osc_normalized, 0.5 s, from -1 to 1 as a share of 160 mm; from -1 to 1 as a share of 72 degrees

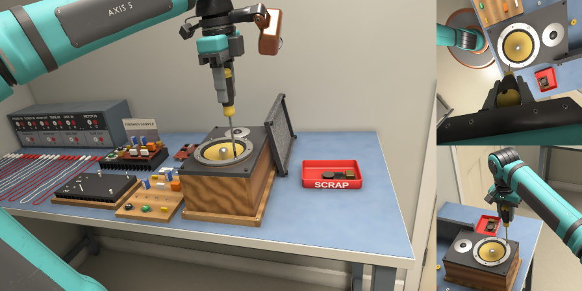R 346 -203 310, -1 1 -100, 100 -9 -1, 33. Camera -232 -413 476, 84 36 -42, 33 -93 -15

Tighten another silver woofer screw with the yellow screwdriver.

[0.127, 0.130, 0.112, 0.002, -0.006, 0.525, 0.59]
